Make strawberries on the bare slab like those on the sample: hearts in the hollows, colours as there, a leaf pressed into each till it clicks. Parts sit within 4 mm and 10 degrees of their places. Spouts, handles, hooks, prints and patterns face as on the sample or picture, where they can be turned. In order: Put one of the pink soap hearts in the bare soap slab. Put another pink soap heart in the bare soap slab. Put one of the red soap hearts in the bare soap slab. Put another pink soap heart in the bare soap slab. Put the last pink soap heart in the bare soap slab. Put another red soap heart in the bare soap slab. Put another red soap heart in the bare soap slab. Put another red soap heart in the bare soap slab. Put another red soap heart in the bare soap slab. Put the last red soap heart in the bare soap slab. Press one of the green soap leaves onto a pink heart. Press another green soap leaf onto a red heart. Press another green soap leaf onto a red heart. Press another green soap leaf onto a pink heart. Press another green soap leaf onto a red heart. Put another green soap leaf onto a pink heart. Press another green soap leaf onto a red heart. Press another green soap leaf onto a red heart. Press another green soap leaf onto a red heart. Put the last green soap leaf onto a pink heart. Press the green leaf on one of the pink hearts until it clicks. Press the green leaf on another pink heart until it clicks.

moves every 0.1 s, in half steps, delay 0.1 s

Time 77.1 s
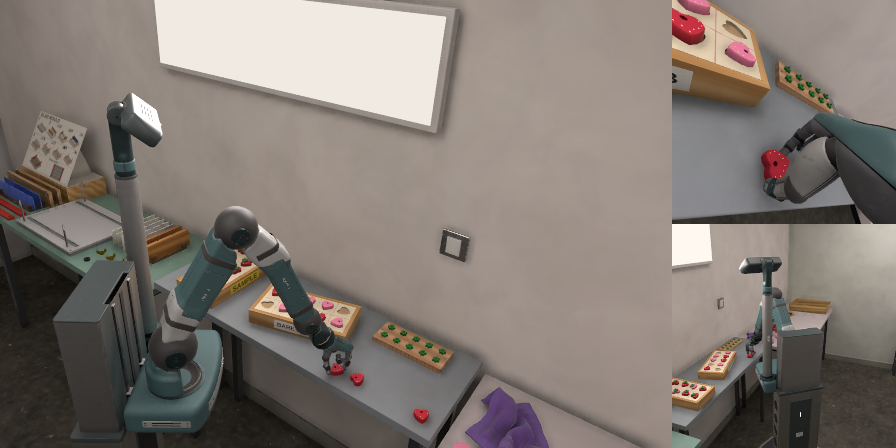C527 R521768537496600499593504537021t514521624i515571626m507544565e456639507

R497502493536552505500
R498502492538550500500
R497504493539548497500
R497504493540544496500
R495504494537538493500
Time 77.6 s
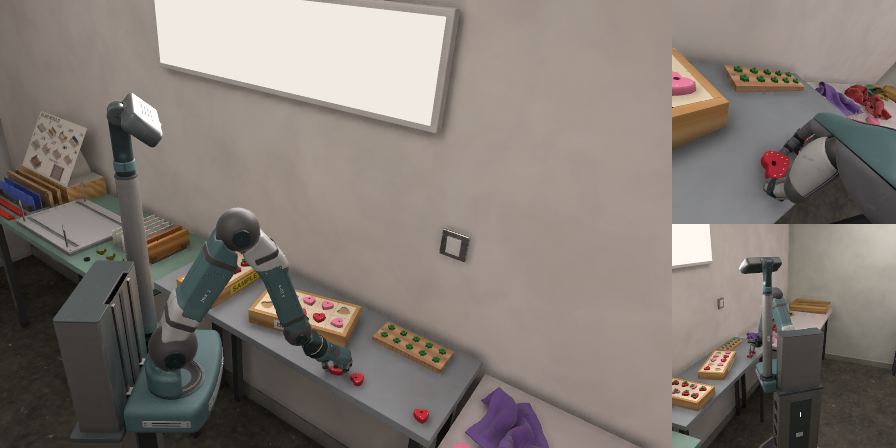C527 R521769537502594534600501492021t515521624i515571626m507544565e457639506

R496500495531530492500
R499478498520518495500
R503450505508506498500
R512428530500494500500
R524422559497486499500t502507499m500501499
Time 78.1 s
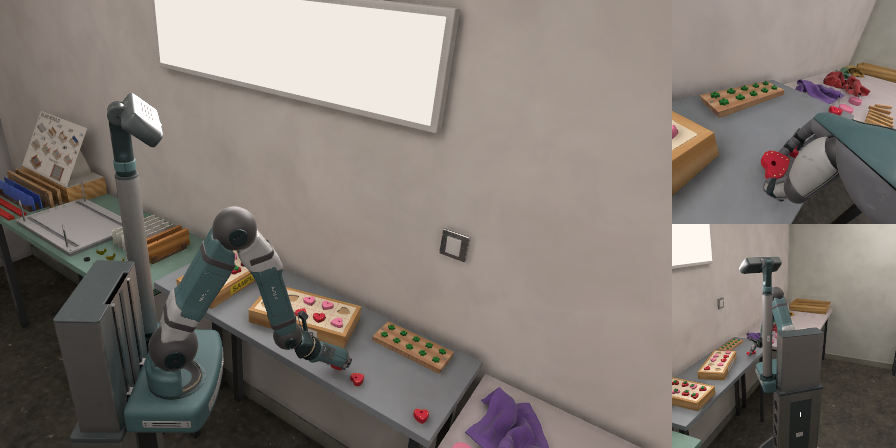C527 R521762538513586550597500474021t515521624i515571626m507544565e455638505

R532436589497480499500
R531458607498478501500
R527476618498478501500
R521488623498476501500
R511496625497476499500
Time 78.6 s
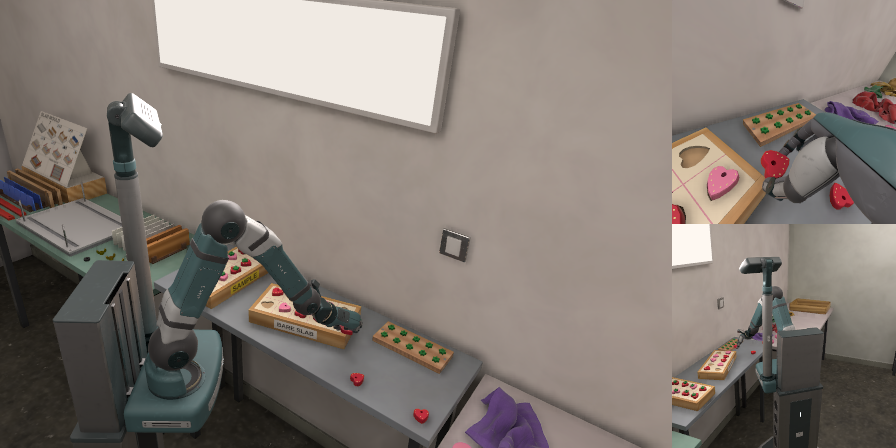C527 R528749563503587550600500493022t516521624i515571626m506545565e449636508

R501500623497476499500
R492506613497476499500
R485512598497480499500
R485520565497486499500
R491524533
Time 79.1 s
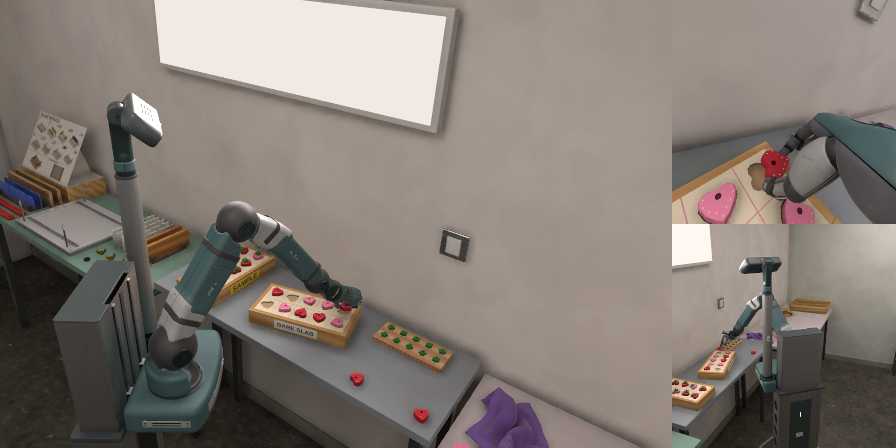C527 R527750592494588546599500513022t516521624i515571626m507545564e454642521

R496516511500498500500
R497508504
hold
hold
R499502498495494498500
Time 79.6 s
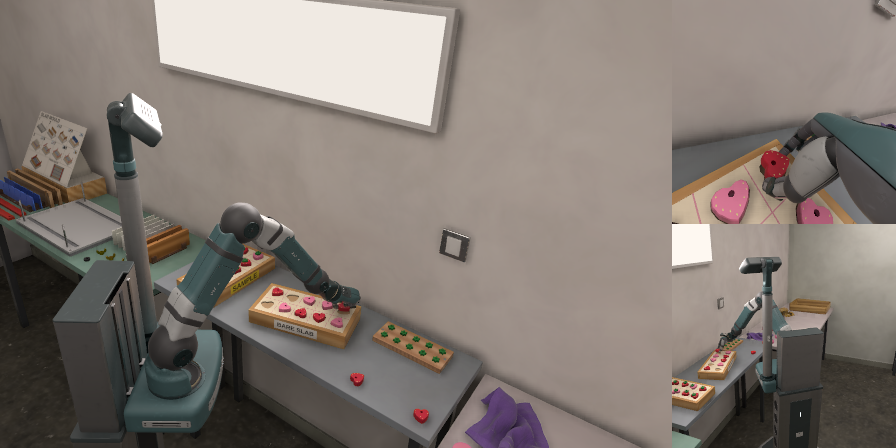C527 R527754594493589546599500515022t516521624i515571626m506545564e456644524

R499504498490490498500
R500508500493492499500t499507499
R500510500
R500510500
R500508500500500500500
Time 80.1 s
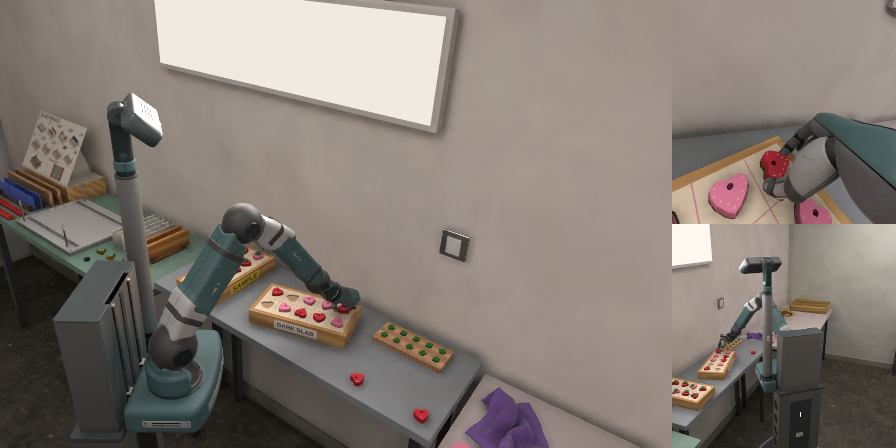C527 R526755594492591541598500519022t515521624i515571626m507545564e457645525

hold
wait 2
Rt500503499i500497499
R502500499t501500500i500499500
Rt500498500i500502500
R501494497t500496500i500504500
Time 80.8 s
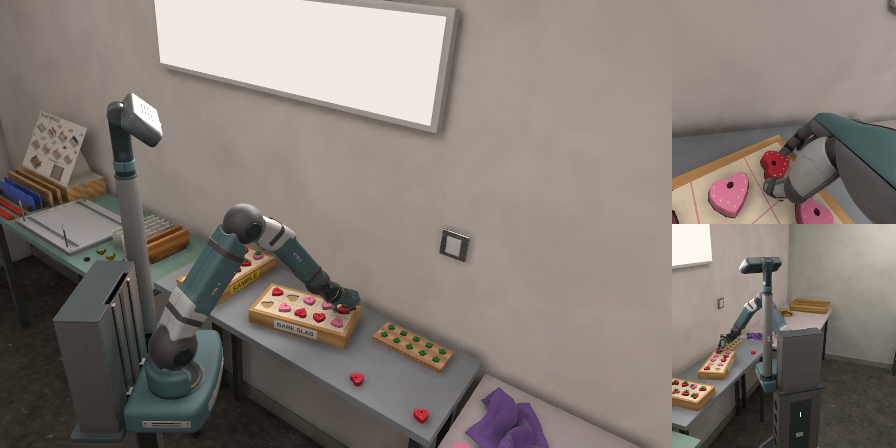C527 R527756594492591541598500519023t515521624i515572626m507545564e457645525

R502474490493496499500t499492500i500508500m500499502
R504456476485488496500t500494500m500499505
R508462447472476491500i500504500m500500506
R513482421460464486500t501499500m500500506
R516500404454458482500m500500505
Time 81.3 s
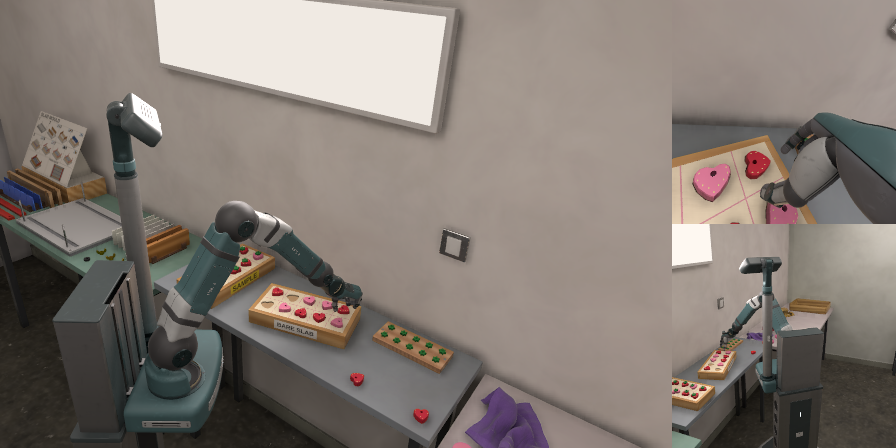C527 R528749586492596526595499531033t515514624i515580626m507544570e454642520

R515510397455454480500
R513516394457454476500
R514518391460456472500m500500501
R514520389462456467500
R511520393463458464500
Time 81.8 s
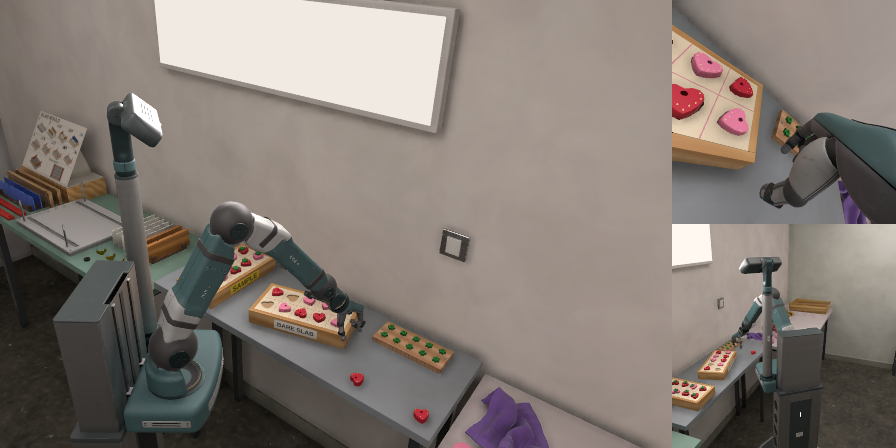C527 R532753557512598487574499567033t515514624i515580626m506544574e453638512

R509524398465462459500
R508532405466466456500
R508544419468472456500
R505554436473478457500
R502552462483488473500
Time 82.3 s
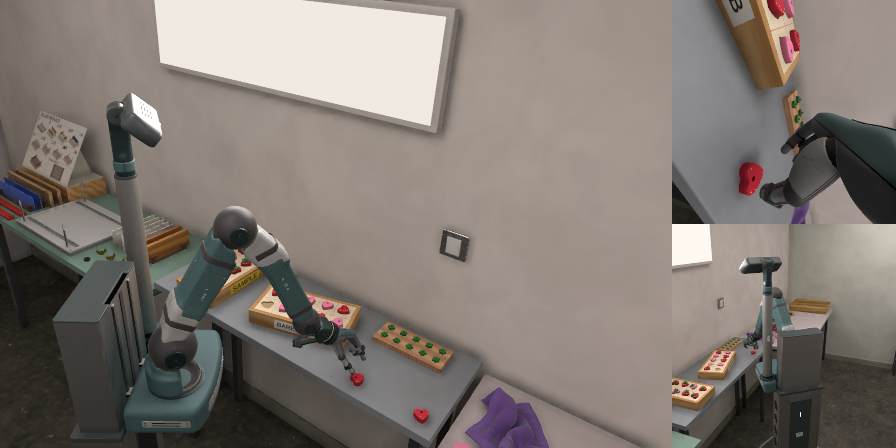C527 R536761533554579470549500587033t515514624i515580626m506544574e456639507

R500542482493496490500
R500524496
hold
hold
hold
R502498499t500505500i500495500
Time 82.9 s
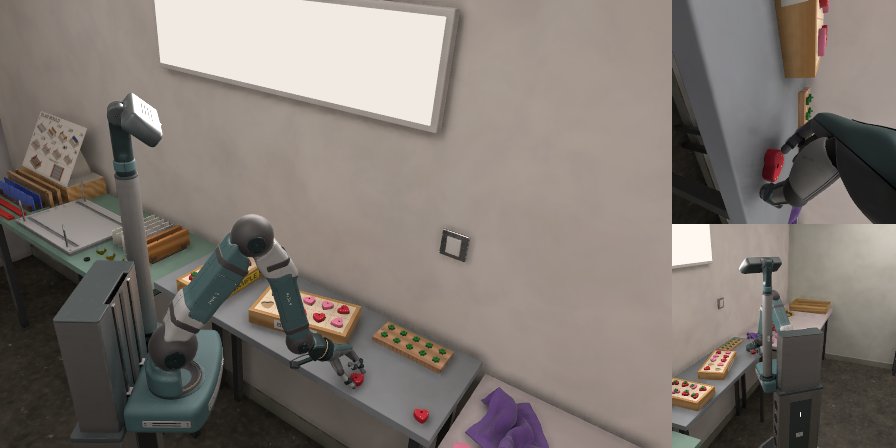C527 R536768529561572468546500589033t515514624i515580626m506544574e465644509

hold
Rt500505500i500495500
Rt500504500i500494500
Rt500504500i500494500
Rt500504500i500494500
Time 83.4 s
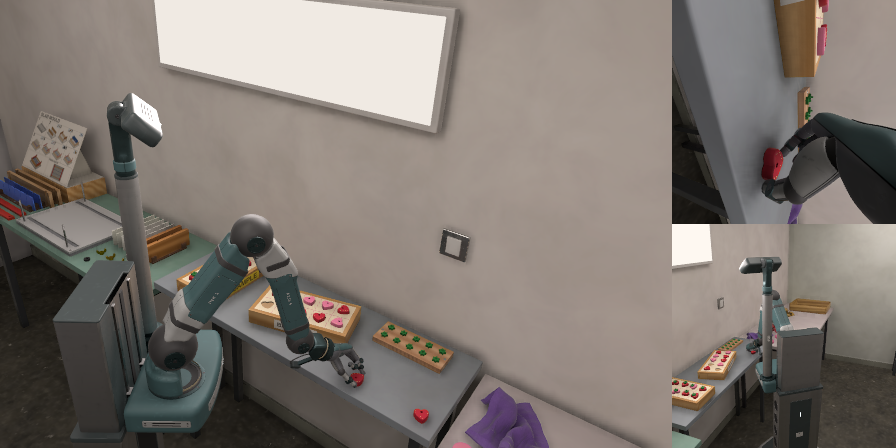C527 R536768529561572468546500589024t516519624i515573626m506544574e465644509

Rt500501500i500497500
R500500500501502502500t500505499i501494498m500500498
R502500499508510512500t500506499i501493498m500500497
R504500498514520524500t500509498i501492498m500500497
R507498497522530532500m500500497
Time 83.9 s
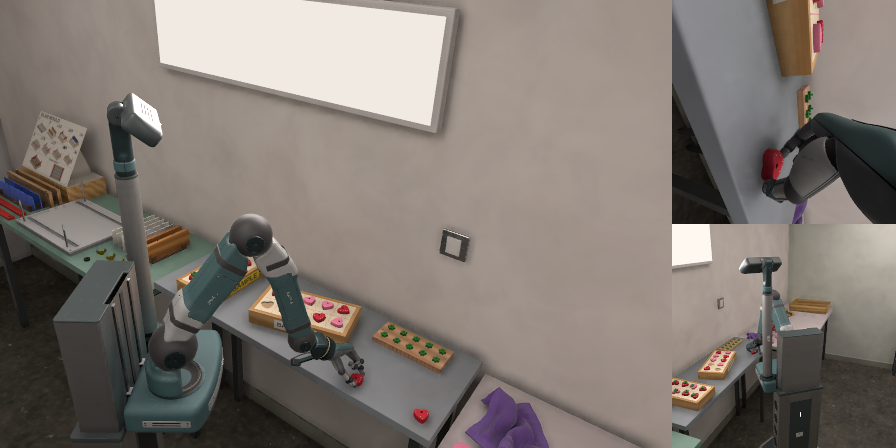C527 R536768529555577468551500586023t515520624i515571625m507544572e464644509

R507498497526536536500t501508499m500500497
R507498497528542535500m500500497
R507500497530544530500
R505500496530546526500m500500497
R504500494530548521500
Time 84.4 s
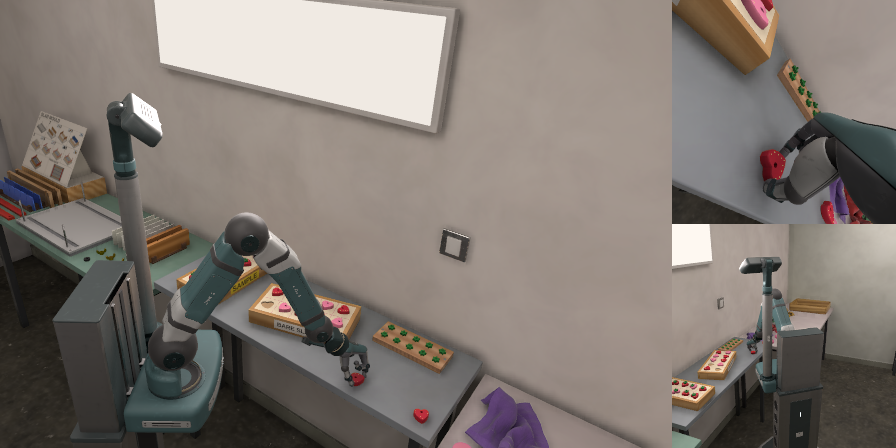C527 R537768529519596477578500563022t514520624i515571625m507544568e462642506

R504502494527544516500
R503496496523534511500t502507499m500501498
R498472501512518507500
R491442513504504503500
R470426543500488500500
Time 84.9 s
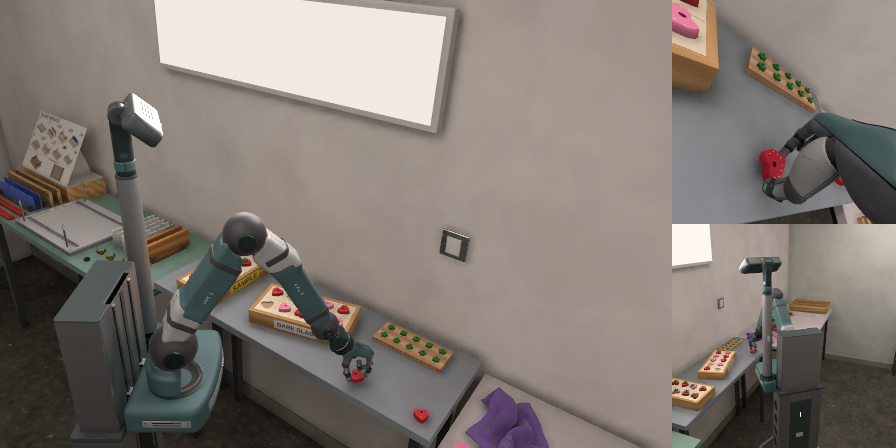C527 R536764529503600493593500537023t516520624i515570625m507545565e461641504

R450428577499476498500
R437448599497470499500
R429466611497466499500
R427480617499464498500
R425486620500464500500
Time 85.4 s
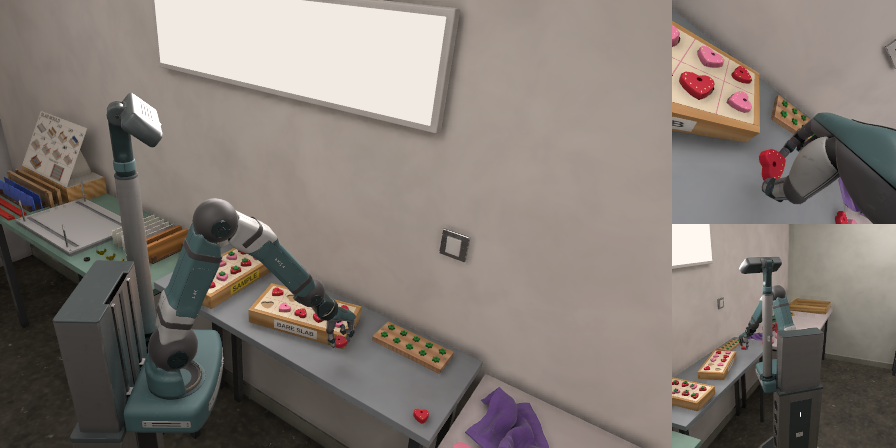C527 R522750551506600492581500558023t516520624i515570625m507545565e445634506

R423488621500464500500
R422488624500464500500
R421490622500466500500
R419490623500466500500
R419490623499466498500
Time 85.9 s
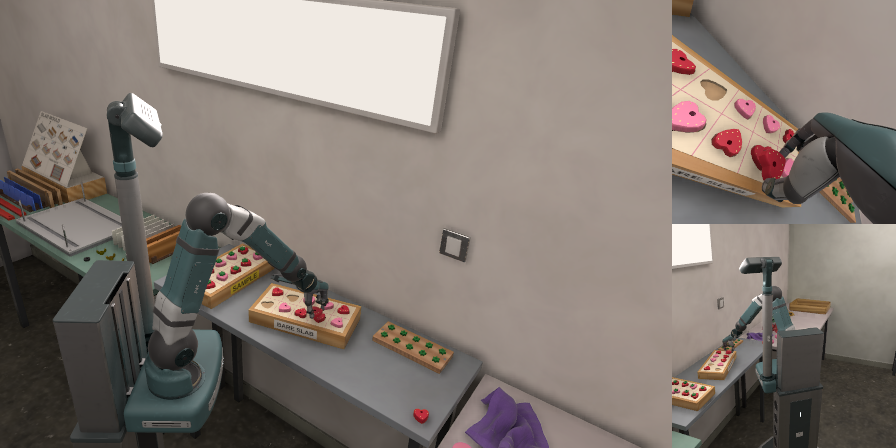C527 R503747581509599493559500581023t516520624i515570625m507545565e439634512

R420492620501466497500
R425508611502470499500
R434524598500476500500
R456534565500484500500
R477536531
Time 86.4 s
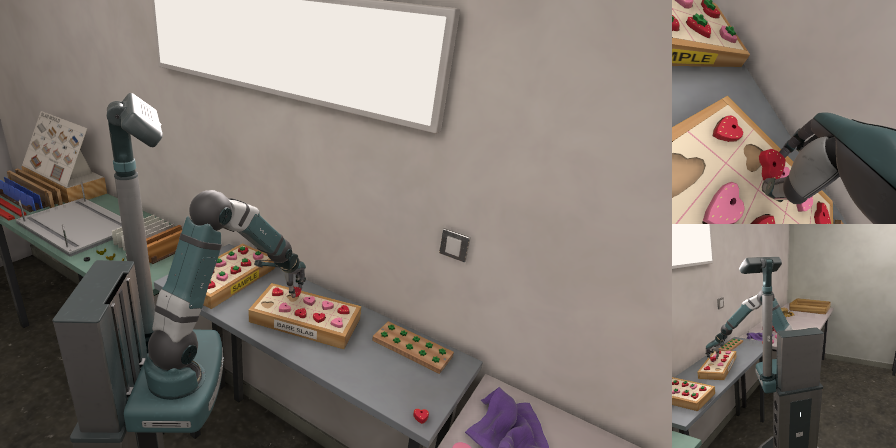C527 R487748606511599495538501592023t516520624i515570625m507545565e438637524

R489524510
hold
R496502502502500499500
hold
hold
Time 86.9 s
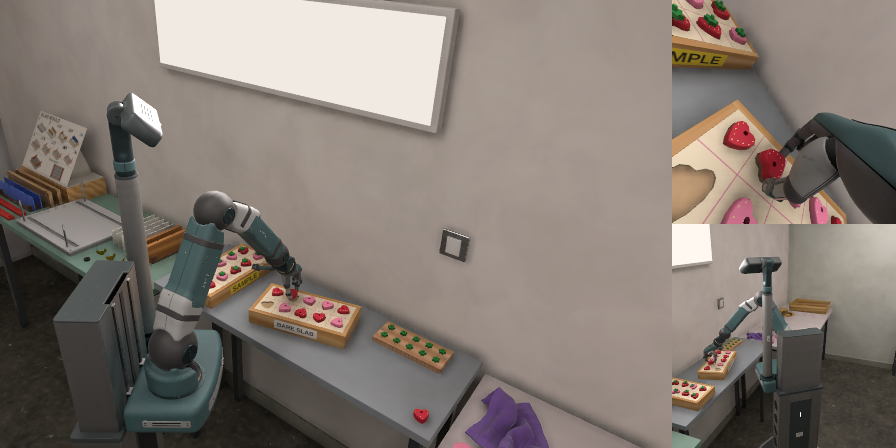C527 R484753610511599496535500594023t516520624i515570625m507545565e439640529

R505504502501504502500
R508508503502508504500
R507510501502506504500
R502512499
R500510500
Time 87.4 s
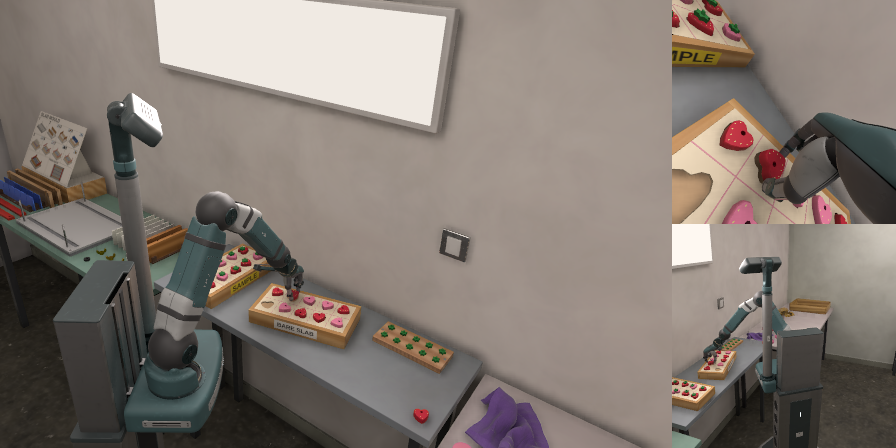C527 R485755611509599496539500592023t516520624i515570625m507545565e440640530

R500508500
hold
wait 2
Rt500504500i500496500
R500498500t500501500i500499500
Rt500498500i500502500
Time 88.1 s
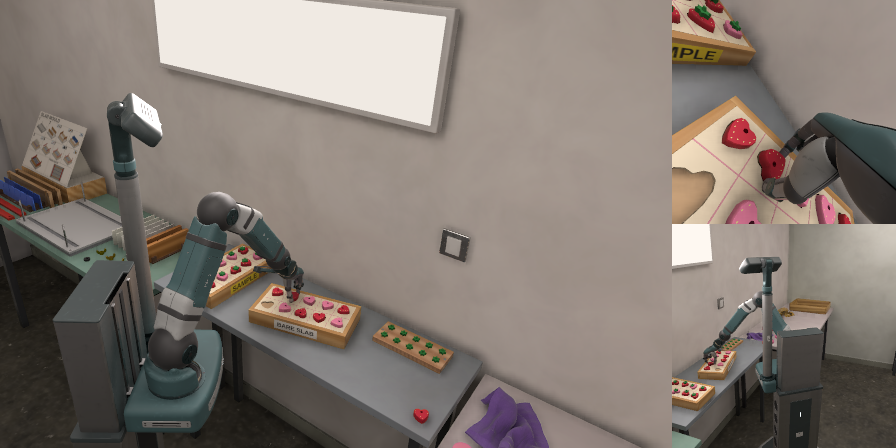C527 R485756611509599496538500592023t516520624i515570625m507545565e441641531

R501492497t500496500i500504500
R504472494t500493500i500508500m500499502
R512452483499502498500t500495500m500499505
R538452455498506496500t499498500m500499507
R564464425497510495500m500500506
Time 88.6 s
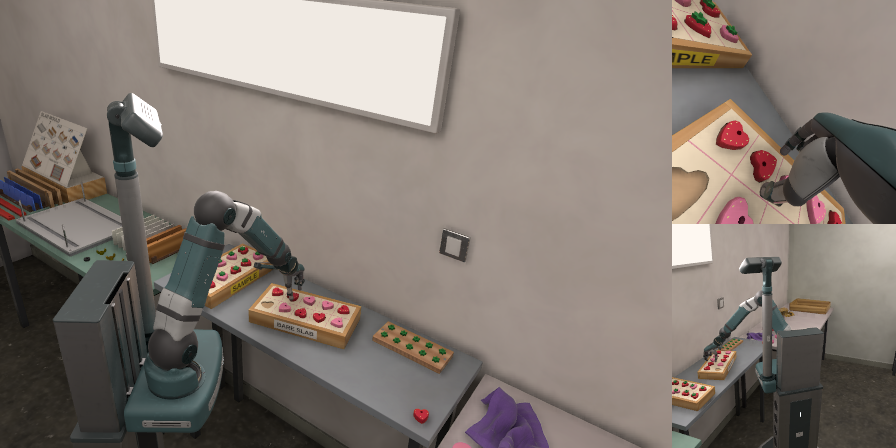C527 R486750609510599496539500592032t516514625i515578626m507544566e439639527

R578486407497514493500m500500505
R581502401494514492500
R585512400494516492500
R587514399494516492500
R587514399494516492500
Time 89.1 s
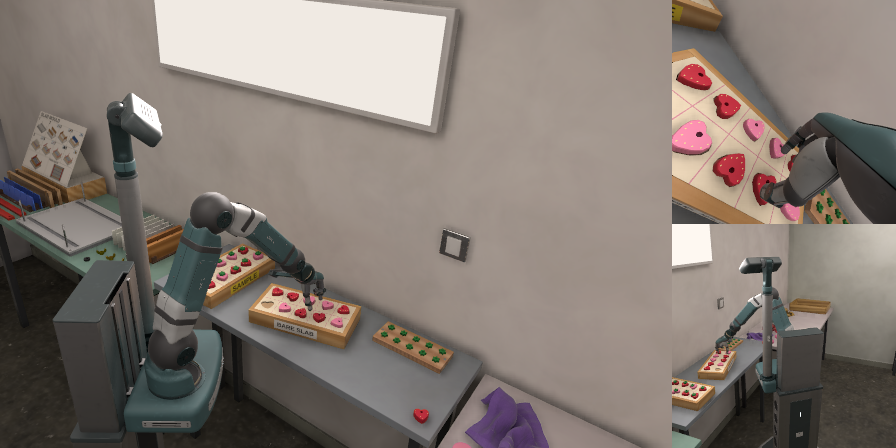C527 R505747587515598491550500587033t515514625i515579626m507544574e441635517

R587514399494516492500
R586516397494516492500
R586516397493516490500
R586516397493516490500
R587514399493516490500
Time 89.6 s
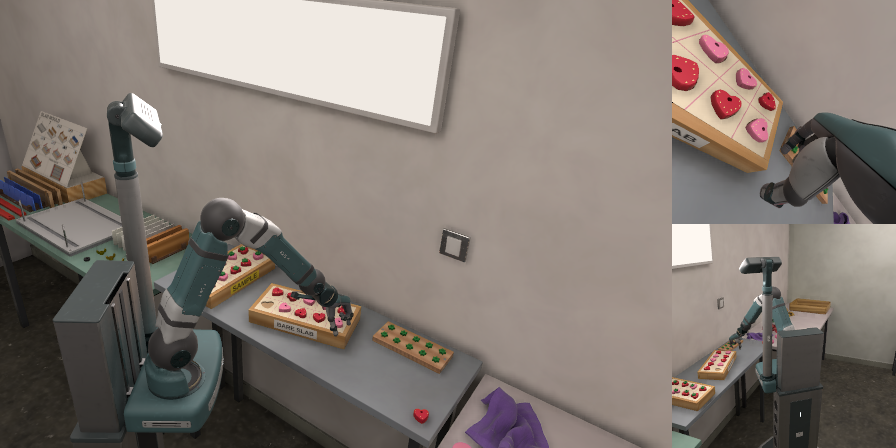C527 R526751561520597484562500578033t515514625i515579626m507544574e448636511

R586516397491514491500
R586516397491514491500
R586516397491514491500
R584514398491512491500
R584514398489510492500
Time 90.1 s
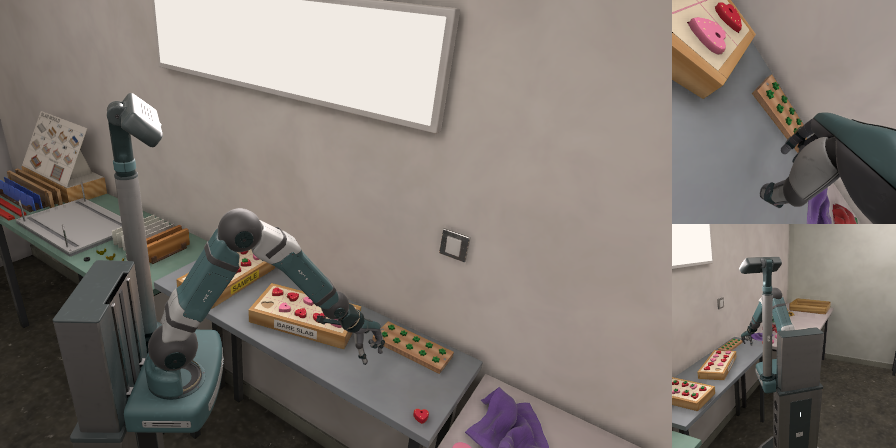C527 R549755535525594475572500570033t515514625i515579626m507544574e460640506

R584516398489510492500
R584518398489510490500
R581520401489508490500
R574530409489506490500
R563540423491504491500
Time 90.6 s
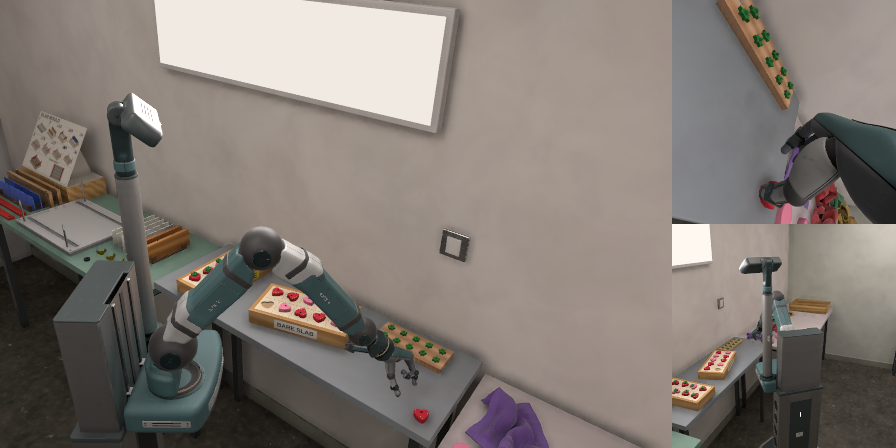C527 R570759510529589464578500563033t515514625i515579626m507544574e472648499

R537544453
R515538480498502496500
R503522496499500498500
hold
hold
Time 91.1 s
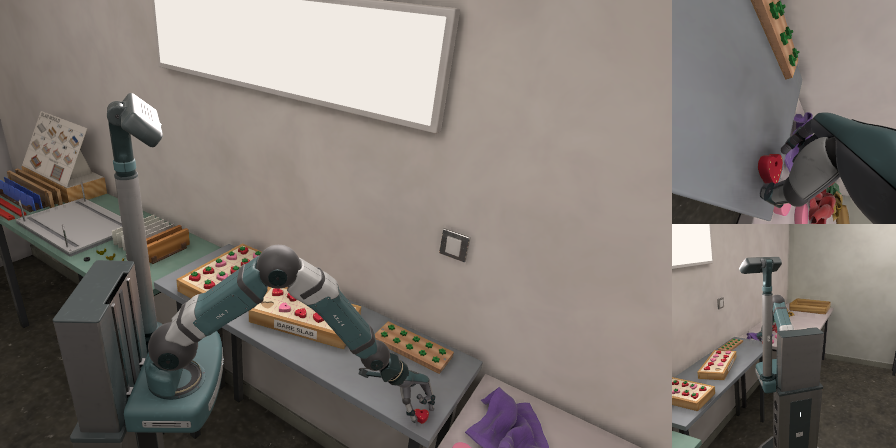C527 R579768499531586460579500561033t515514625i515579626m507544574e481656496

hold
R499500498t500505500i500495500
hold
R499500498t500505500i500495500
Rt500505500i500494500
Rt500504500i500494500
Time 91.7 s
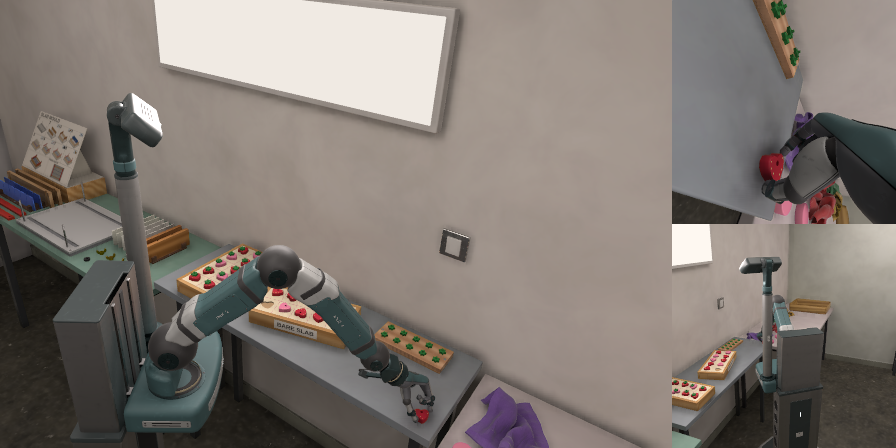C527 R579768499531586459579500561025t515519625i515574626m507544574e481656496

Rt500504500i500494500
Rt500502499i500497499
R500500500503502501500t501506499i501494499m500500498
R502502499511512508500t501507498m500500497
R505502496520524515500t501508499i501493499m500500497
R505500493528534517500m500500497
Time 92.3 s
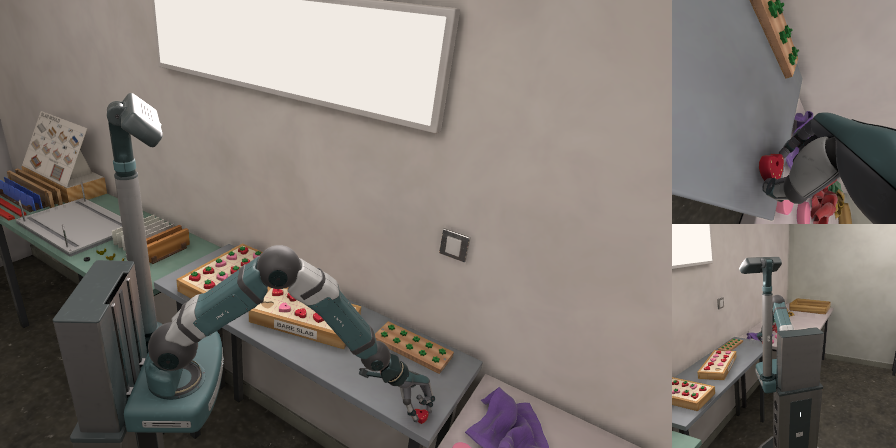C527 R579768499528588461581500558022t515521624i515571626m507544572e482657496

R505500493533542518500t500507499m500500497
R505502491536546514500m500500497
R503502492536548511500
R503502492535548508500m500500497
R501502493534548506500
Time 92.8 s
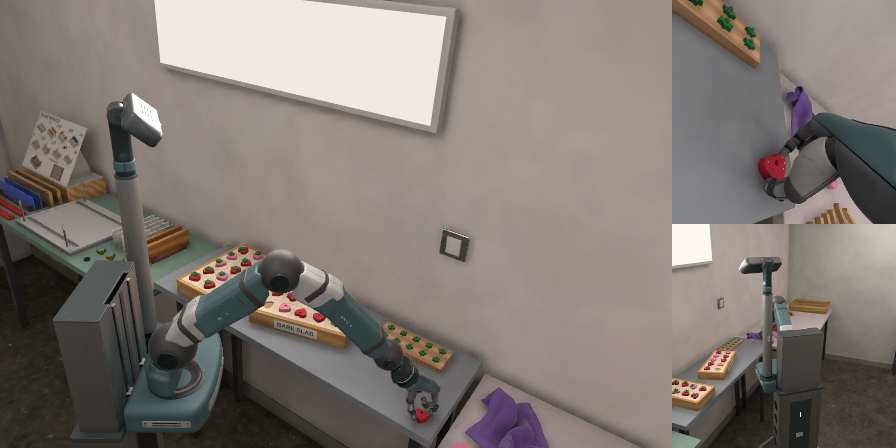C527 R579768498504599484597500524021t514521624i515571626m507544568e483658494

R500502491534548501500
R497502490535550499500t502507499m500501498
R496502491535550494500
R497504493534546493500
R497504493531540490500
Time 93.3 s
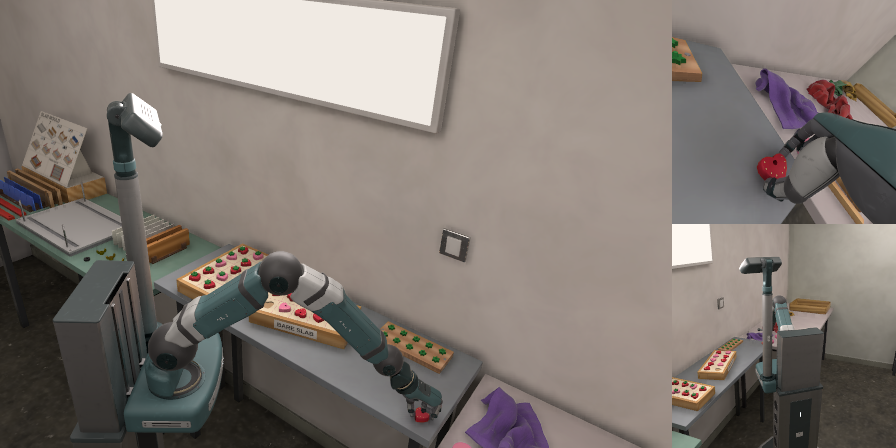C527 R579768497503599515598500479022t515521624i515571626m507545565e483658492

R494500496526532490500
R484484508
R469468524504502498500
R443464552500490500500
R418472575498484501500
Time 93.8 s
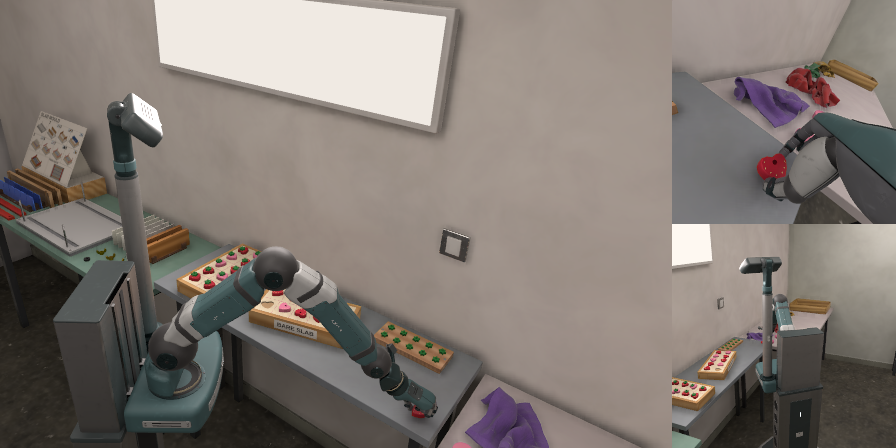C527 R576765499514594531591500458022t516521624i515571626m507545564e479654492

R406480587496480502500
R405482590496478502500
R404482590498476501500
R403484593498474501500
R403484593498474501500
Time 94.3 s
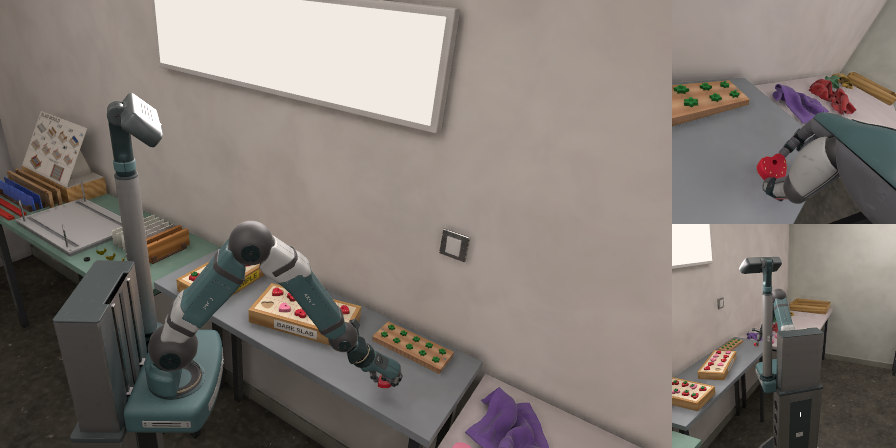C527 R552759520509595531597500475022t516521624i515571626m507545564e464642499

R405484594496472502500
R404482595496470502500
R404482595498470501500
R402484596498468501500
R402484596498468501500
